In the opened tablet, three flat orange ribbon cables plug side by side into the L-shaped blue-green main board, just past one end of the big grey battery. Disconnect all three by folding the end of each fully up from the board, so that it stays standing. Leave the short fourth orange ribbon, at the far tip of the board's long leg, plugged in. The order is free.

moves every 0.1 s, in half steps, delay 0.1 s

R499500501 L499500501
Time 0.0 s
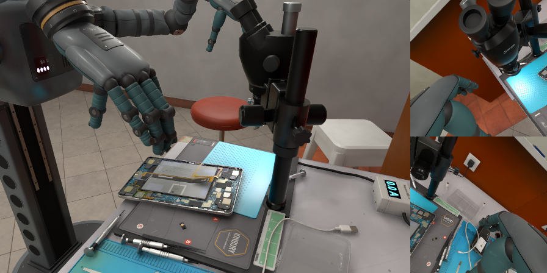C528 R477547334500600500592500462096t515488623i521606624m504606625r487607622l472604602e396522316 L518543439500600500408500538096t515512623i521394624m504394625r487393622l472396602e477534499

Rm500498500
Ri498500500m500481499r500489501l500498501
Ri496500500m500456485r500458494l502476507 L497498500
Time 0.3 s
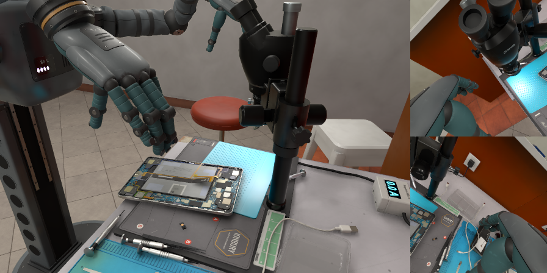C528 R477547334500600500592500461096t515488623i521606624m504605625r487606622l472604602e397522316 L518543439500600500408500538096t515512623i521394624m504394625r487393622l472396602e477534499

Ri495500500m502445462r502437467l506446496
R497498500m502460456r503450448l507439468
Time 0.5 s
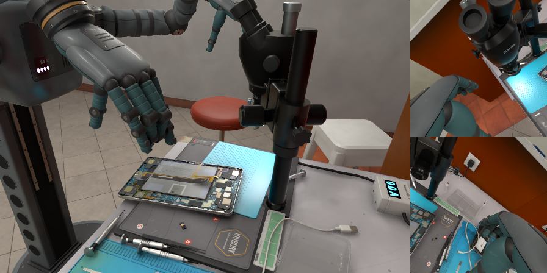C528 R477547334500600500592500461085t515488623i518605624m504572617r487576620l473589608e397522316 L518543439500600500408500538096t515512623i521394624m504394625r487393622l472396602e477534499

Ri498500500l505462455
Rl501489465
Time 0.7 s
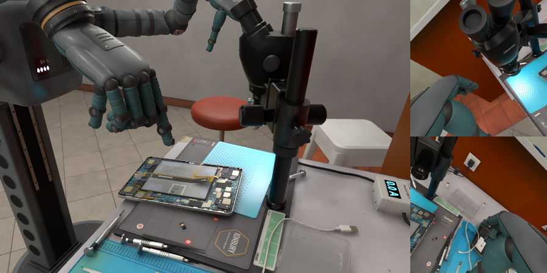C528 R477547334500600500592500462072t515488623i516604624m506545585r490540580l478541586e397522316 L518543439500600500408500538096t515512623i521394624m504394625r487393622l472396602e477534499

Rm500499494l500500486
Ri500499500m500500495r500501495l500501494
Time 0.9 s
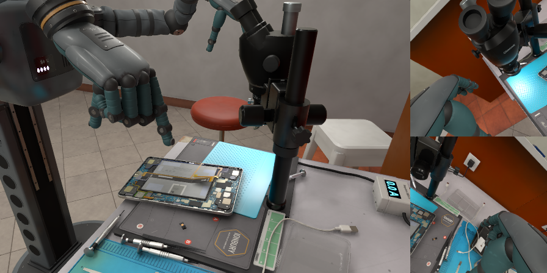C528 R477547334500600500592500462071t515488623i515605624m506543579r490539571l478538564e397522316 L518543439500600500408500538096t515512623i521394624m504394625r487393622l472396602e477534499

R502506511500498500500t500506501i500494501 L493506498500504500500
R507518526500494500500t500511501i500489501 L488516495500512500500
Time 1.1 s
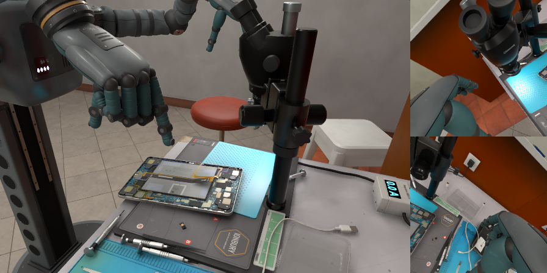C528 R477547334500600500592500462071t515488623i515604624m506543575r490540568l478538561e397522316 L518543439500600500408500539096t515512623i521394624m504394625r487393622l472396602e477534499

R514528536500490500500t500512501i500486498 L482524492500516500500
R518532541500488500500t500511499i500486492 L479528492500518500500
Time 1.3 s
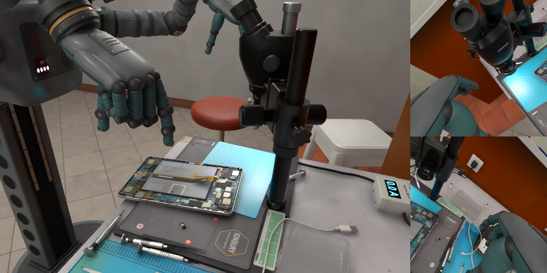C528 R478550337500600500593500464058t515496624i516596625m506544574r490540566l478539560e398522316 L517545438500600500410500544096t515512623i521394624m504394625r487393622l472396602e476535500

R520536546499488501500t500510493i500487484 L478528490500520500500
R521540554499486501500t500512485i500492487 L475530487500522500500
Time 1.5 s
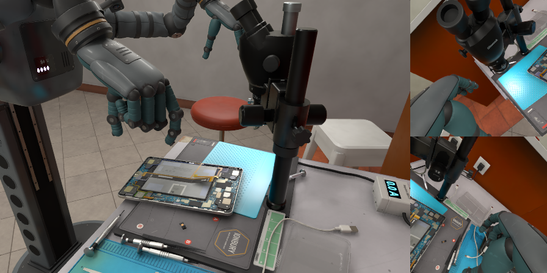C528 R481553342500600500595500469046t515503624i516585620m506544574r490540566l478539560e400523317 L515548437500600500413500550096t515512623i521394624m504394625r487393622l472396602e475537501

R525544558500484500500t501510484 L472534487500524500500
R528550561500482500500t500508495i500496497r500500499l500500499 L471536486500526500500
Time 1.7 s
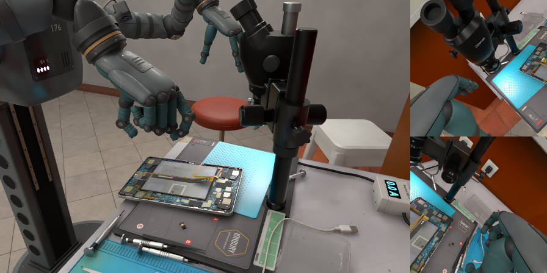C528 R483558348499600499597501474035t516512614i516579610m506544574r490540566l478539560e404524318 L512552435500600501418500557096t515512623i521394624m504394625r487393622l472396602e474538503

R529554562500482500500t500510501i502489495m501500497r500500497l501501498 L468538483500528500500
R531556564500482500500t500501498i500499500m501500500r500499500l501500500 L467540481497530500500
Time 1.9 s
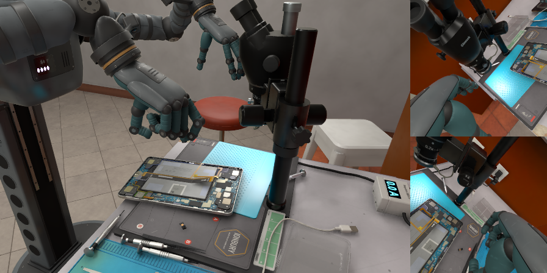C528 R487564355499600499598501481029t516516611i516577608m506544574r490540566l478539559e408526319 L509556434500600501424500565096t515512623i521394624m504394625r487393622l472396602e473540504

R532558563500482500500i499504500m500500501r500500501l500500501 L463544480499532501500
R532558560500482500500t500496496i499506501l500500501 L463544480500534500500
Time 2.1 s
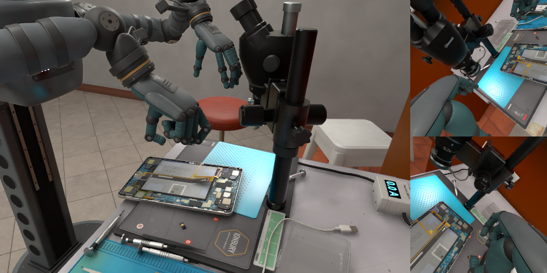C528 R491570362498600499599502488025t516519610i516574607m507543573r490540565l479539559e414529322 L505561431500600500433500574096t515512623i521394624m504394625r487393622l472396602e471542506

R531558553500482500500 L461544478500534500500
R529554544500484500500 L462544475500534500500
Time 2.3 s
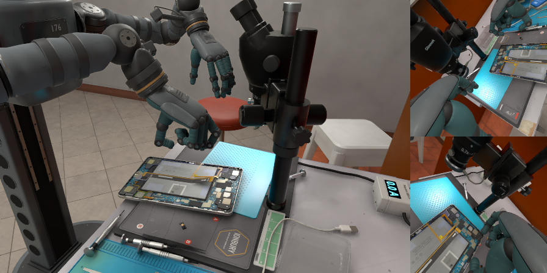C528 R494577368498600499600502495029t516516607i516578607m506544574r490540566l479539560e419532324 L502566429500600500443500582096t515512623i521394624m504394625r487393622l472396602e470544507

R526550535500486500500 L463544474500534500500
R524546530500488500500 L464542475500532500500
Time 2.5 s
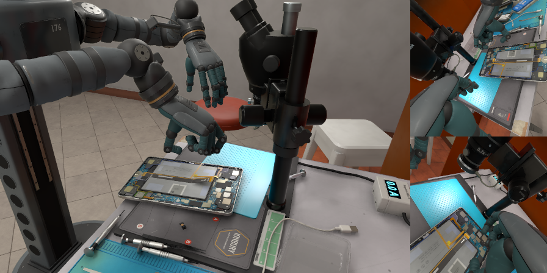C528 R498583373497600498600503501030t516516607i516578607m506544574r490540566l479539560e423535327 L498571426500600500454500589096t515512623i521394624m504394625r487393622l472396602e469547507

R523544522500490500500 L467540476500530500500
R521540514500490500500 L470538476500528500500
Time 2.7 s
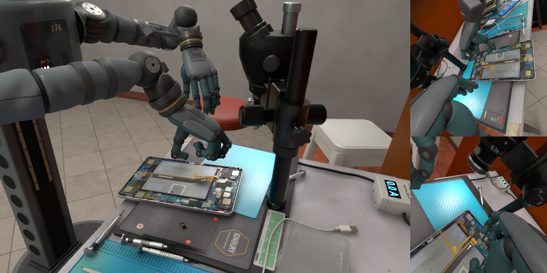C528 R501588376497600498600503505030t516516607i516578607m506544574r490540566l479539560e426537330 L494576424500600500465500594096t515512623i521394624m504394625r487393622l472396602e469549507

R514528506500492500500 L474536477500526500500
L478534479500524500500
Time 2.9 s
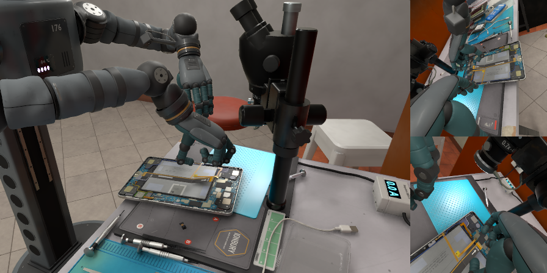C528 R503592377497600498600504509030t516516607i516578607m506544574r490540566l479539560e428540332 L491580421500600501476500597096t515512623i521394624m504394625r487393622l472396602e469551505

R499500499 L481532482500522500500
L484530482499520499500
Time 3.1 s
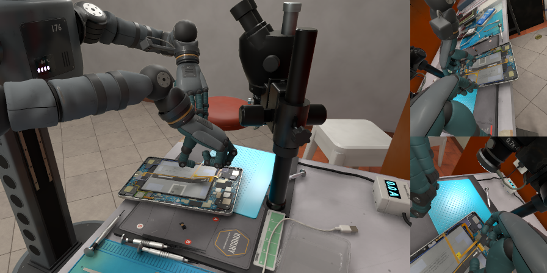C528 R504593377497600498599504510030t516516607i516578607m506544574r490540566l479539560e428540333 L489584419500600501484499599096t515512623i521394624m504394625r487393622l472396602e470553504

L490528482499518499500
L492526483500518500500
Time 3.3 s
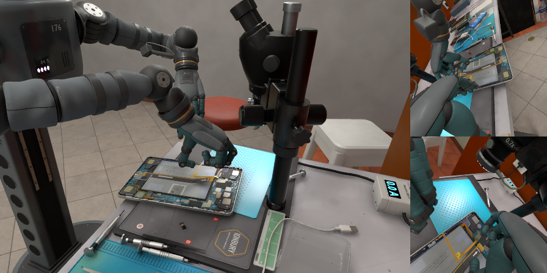C528 R504593377497600498599503510030t516516607i516578607m506544574r490540566l479539560e428540333 L488587417501600500492500600096t515512623i521394624m504394625r487393622l472396602e470555503

L495518488500512500500
L496506496
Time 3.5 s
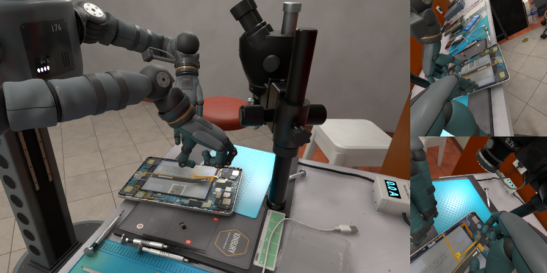C528 R504593377497600498599503510030t516516607i516578607m506544574r490540566l479539560e428540333 L487590415500600500498500600096t515512623i521394624m504394625r487393622l472396602e470557501

hold
L497498500500500500500
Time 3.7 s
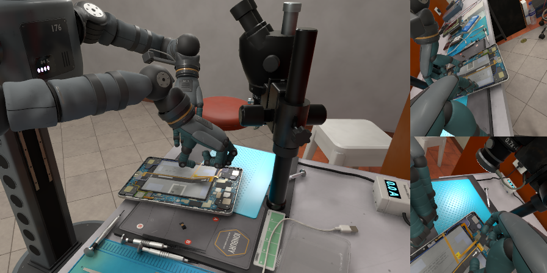C528 R504593377497600498599503509030t516516607i516578607m506544574r490540566l479539560e428540333 L487590415500600500499500600096t515512623i521394624m504394625r487393622l472396602e470557500

hold
hold
hold
R497498500 L497498500
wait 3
